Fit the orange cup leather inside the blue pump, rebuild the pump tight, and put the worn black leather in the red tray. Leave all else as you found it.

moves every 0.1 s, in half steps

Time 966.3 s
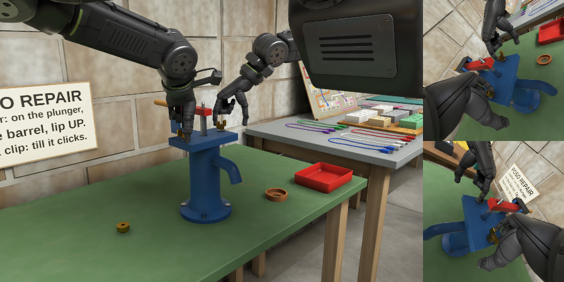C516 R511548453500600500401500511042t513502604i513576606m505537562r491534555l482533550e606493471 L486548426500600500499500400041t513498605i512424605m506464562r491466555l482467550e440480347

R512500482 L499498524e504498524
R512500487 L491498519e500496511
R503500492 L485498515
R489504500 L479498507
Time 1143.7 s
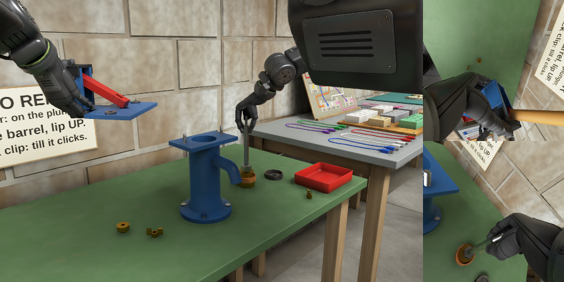C516 R525561485501600498425502566007t511529604i519550605m504546604r492536547l482535542e613488472 L430520415514507599493401509081t513510603i519405602m504406605r491404600l476418589e448477304

R501498502505584502500
Rt504510497i499494498m500497499
R504498500500512500500t501502500i500499500m500499500
Rt500499500i500501500m500501500
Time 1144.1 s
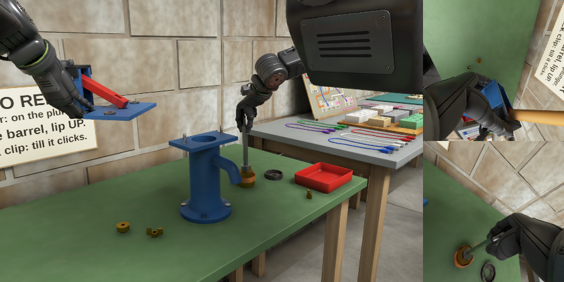C516 R524561486500600500453500588008t511528604i520551605m504546604r492536547l482535542e608493471 L429520415514507599493401509081t513510603i519405602m504406605r491404600l476418589e448477304

Rt500498500i500501500m500502500
R506500498500482500500t500498500i500502500m500502500e505488502
R504500498500440500500t500498500i500503500m500503500
R504498498500400500500t501497500i500504500m500504500
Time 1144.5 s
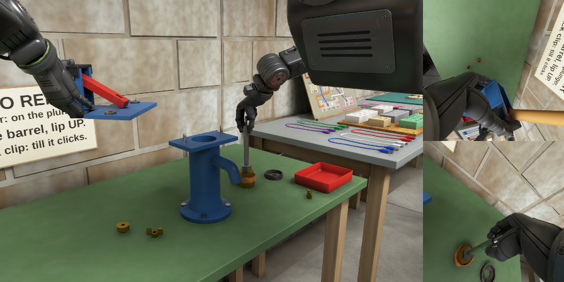C516 R524561486501600499443501582014t510525604i520553606m504550604r492536547l482535542e610491471 L430520415514507599493401508081t513510603i519405602m504406605r491404600l476418589e448477304

R506498498500382500500t501497499m500503499e530452505
R507496497501382502500 Lr499522505
R507494501502394504500t501500500m500502501r500498502l500499501
R502492506502406504500r500499503
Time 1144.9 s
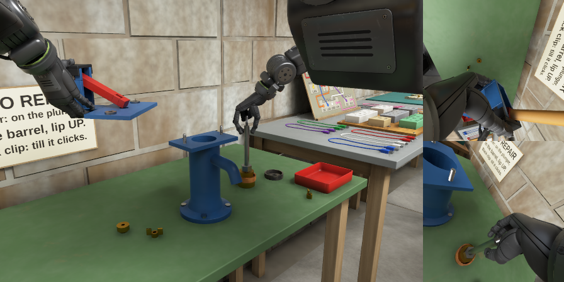C516 R525562485502600499404503527020t511522603i520556606m504553604r492535548l482535543e613482472 L430520415514507599493401508081t513510603i519405602m504406605r490404600l476418589e448477304

R500492506502416504500m500501501
R502496504501410502500m501501501r500500503l501498502
R504496498499390503500m501502500r500499504l501499504
R503496497497370503500t501500501r500499504
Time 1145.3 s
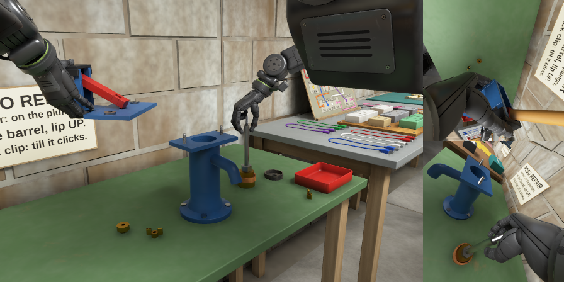C516 R525561487503600501402503482020t512523604i520556606m504554605r492535551l482533545e610487472 L430520415514507599493401509081t513510603i519405602m504406605r490404600l476418589e448477304

R502496495497360503500r500500503l500500502
R501496493497378503500t501504500i500494500m500496500r500500502l500500503e391528488
R501496493497422503500t500506500
Rt500506500i500494500r500500501
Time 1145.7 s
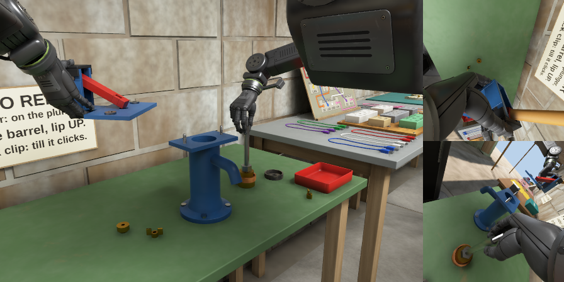C516 R524561486500600500443500418014t512525605i520552606m505553605r492534555l482533549e596494471 L429520415514507599493401509081t513510603i519405602m504406605r490404600l476418589e448477304

R506496498500490500500t500500499i500496500m500496500 Lr500522505
Rt500504499i500497499m500499500
R506498498502502499500t501512496i499494497m500497498r500500499l500500499
R504498498502524499500t502519494i498491497m500495497r500500497l500500498
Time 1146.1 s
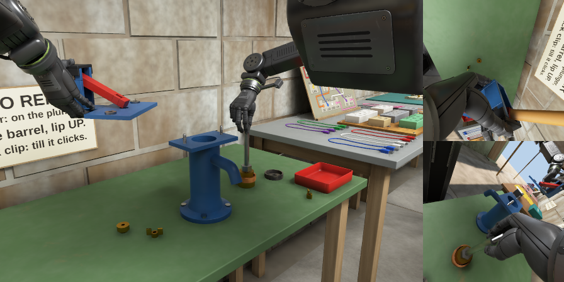C516 R524561486500600500447500415012t512526605i520550606m505550605r492534555l482533550e594494470 L430520415514507599493401508081t513510603i519405602m504406605r491404600l476418589e448477304

R504498498502566499500t502512497i499494498m500498499l501500498
R506498498500606500500t502509498l501501498e590480508
R507498497501630502500t503509497i498492497r500500498l501501498
R506498498500630504500t505512496i498491497m500498499r500500498e564440508
